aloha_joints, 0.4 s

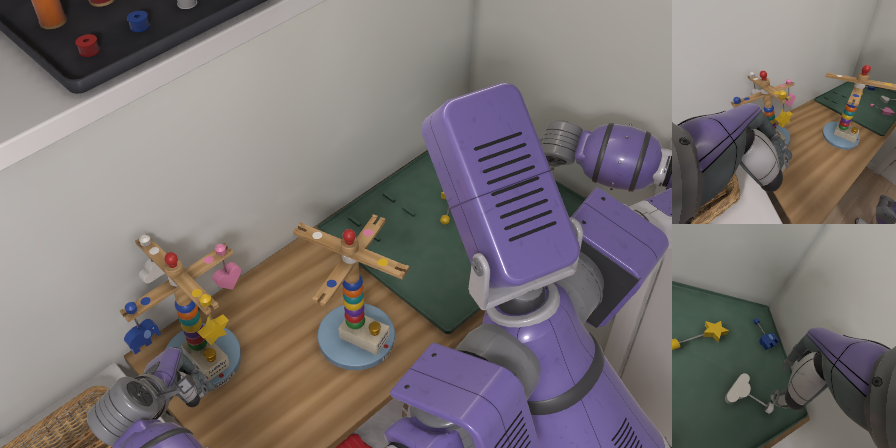R joints 127 117 -107 131 47 -79 68, 301 -515 136, -4 -3 -100, 63 -78 0, 19, tips 15 23 124, 16 71 126, 6 43 74, -10 40 66. L joints 93 86 -58 98 126 -73 -9, 422 323 267, -25 -43 -87, -87 50 0, 0, tips 21 -44 81, 18 -47 124, 6 -44 74, -10 -40 66. Torso joints 460. Base. Camera -219 680 1344, 47 -50 -72, -77 -63 -6
[1.624, 1.494, -1.008, 1.717, 2.203, -1.279, -0.150, 0.00, 0.021, -0.044, 0.081, 0.018, -0.047, 0.124, 0.006, -0.044, 0.074, -0.010, -0.040, 0.066, 2.224, 2.039, -1.872, 2.288, 0.819, -1.382, 1.195, 0.20, 0.015, 0.023, 0.124, 0.016, 0.071, 0.126, 0.006, 0.043, 0.074, -0.010, 0.040, 0.066, 0.460, 0.000, 0.000, 0.000]

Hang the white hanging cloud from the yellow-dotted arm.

[1.624, 1.495, -1.008, 1.718, 2.203, -1.279, -0.149, 0.00, 0.021, -0.044, 0.081, 0.017, -0.048, 0.124, 0.006, -0.044, 0.074, -0.010, -0.040, 0.066, 2.231, 2.201, -1.916, 2.252, 0.850, -1.149, 1.130, 0.20, 0.015, 0.022, 0.124, 0.015, 0.072, 0.126, 0.006, 0.043, 0.073, -0.010, 0.040, 0.066, 0.460, 0.000, 0.000, 0.000]
